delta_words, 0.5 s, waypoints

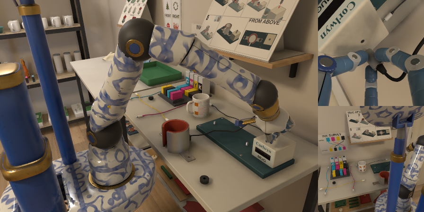R 357 428 670, 47 74 49, 48 -68 56, 14, tips 0 -13 145, 15 6 146, -14 8 146. Base. Camera 561, -2 43 90, 100 6 0

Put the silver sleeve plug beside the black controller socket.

R left 2 down 9 away 3 tipaway 3 cw 1 close 14t500500500i487499495m512497495 B500500500
